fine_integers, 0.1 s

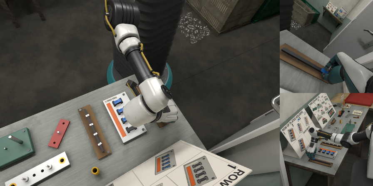R 504 -362 27, 1 6 -100, 24 97 6, 3, tips 15 33 125, 16 59 127, 6 44 74, -10 40 66, -21 39 59. Base. Camera 625 -629 684, -33 35 -88, 62 78 8
50439,-36250,2679,-3846,-31160,-988,299,1470,3344,12516,1562,5884,12656,622,4401,7399,-992,4013,6586,-2138,3940,5908,0,0,0

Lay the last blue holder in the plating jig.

50436,-36268,2635,-3847,-31158,-984,14,1570,4144,12216,1662,5084,12356,622,4401,7099,-992,4013,6286,-2138,3940,5608,-3,-2,-1
